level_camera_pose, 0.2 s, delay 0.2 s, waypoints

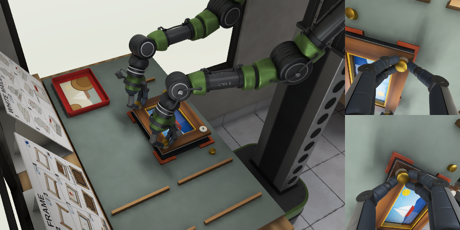R -83 928 980, 8 99 12, 48 -15 87, 14, tips 0 -16 145, 12 18 147, -12 12 145. L 20 928 792, 11 99 9, -78 14 -61, 15, tips 0 16 145, 12 -14 146, -12 -17 147. Base. Camera 1886, 3 71 70, 100 -5 0
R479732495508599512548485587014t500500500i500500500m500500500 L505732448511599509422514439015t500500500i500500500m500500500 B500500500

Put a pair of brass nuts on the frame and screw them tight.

R479732495508599512547485587000t500512496i500488495m500498500 L505732448511599509423514438001t500488495i500508497m500514495 B499500500
